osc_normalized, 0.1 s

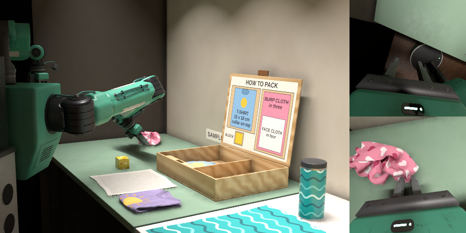R 792 -321 16, 42 -49 -76, -75 -66 1, 20. L 500 92 258, 0 0 -100, -65 -76 0, 50. Base. Camera -1345 -789 493, 98 15 -15, 15 -99 0

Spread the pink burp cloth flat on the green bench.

[0.000, 0.000, 0.000, 0.001, -0.001, -0.006, 0.65, 0.000, 0.000, 0.000, 0.000, 0.000, 0.000, 0.09, 0.000, 0.000, 0.000]
